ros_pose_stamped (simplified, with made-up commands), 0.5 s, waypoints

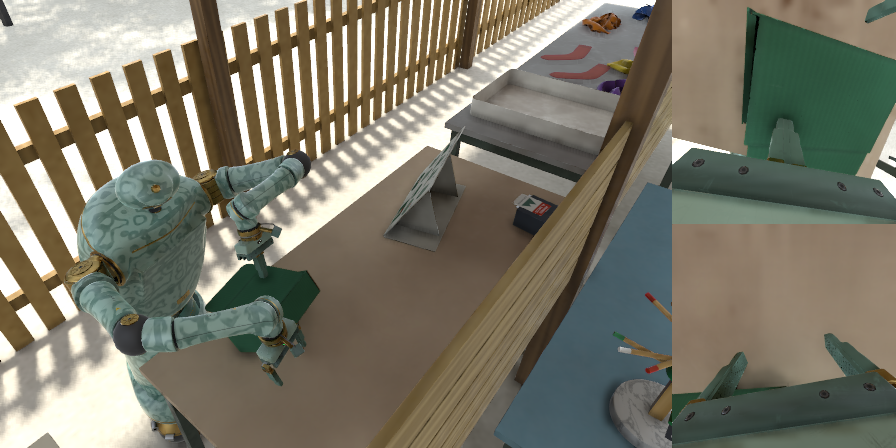R 698 -124 90, 15 16 -98, 2 -99 -16, 108. L 482 66 139, 30 -16 -94, -3 -99 16, 0. Base. Camera 1189 -692 1178, -39 66 -65, 87 49 -3
right_pose: {position: {x: 0.6983, y: -0.1242, z: 0.0901}, orientation: {x: -0.994, y: -0.004, z: -0.076, w: 0.079}}
right_gripper: {position: 0.1080}
left_pose: {position: {x: 0.4818, y: 0.0659, z: 0.1388}, orientation: {x: 0.985, y: -0.002, z: 0.154, w: 0.081}}
left_gripper: {position: 0.0000}
base: {forward: 0.0000, left: 0.0000, turn_left: 0.000}

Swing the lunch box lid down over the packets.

right_pose: {position: {x: 0.6924, y: -0.0261, z: 0.0714}, orientation: {x: -0.991, y: -0.016, z: -0.096, w: 0.089}}
left_pose: {position: {x: 0.4775, y: 0.0663, z: 0.1138}, orientation: {x: 0.988, y: 0.000, z: 0.132, w: 0.080}}
base: {forward: -0.0001, left: -0.0001, turn_left: 0.000}
